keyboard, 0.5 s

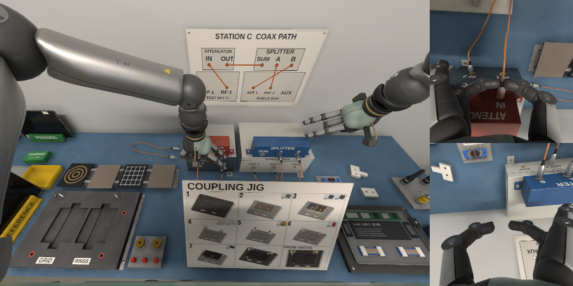R 407 411 413, 0 93 38, -100 0 2, 22, tips 0 -20 129, 23 99 133, 0 19 131, -23 103 129. L -58 522 363, 0 100 3, -100 0 5, 5, tips 0 13 128, 23 -92 137, 0 -10 129, -23 -94 137. Base. Head 0 49. Camera 647, 0 75 66, 100 0 0

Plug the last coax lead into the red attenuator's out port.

R> x1 L> a2 r49 s6 e4 z18 thumb 0 1 0 index 0 -4 -3 middle 0 0 -1 ring 0 -4 -3
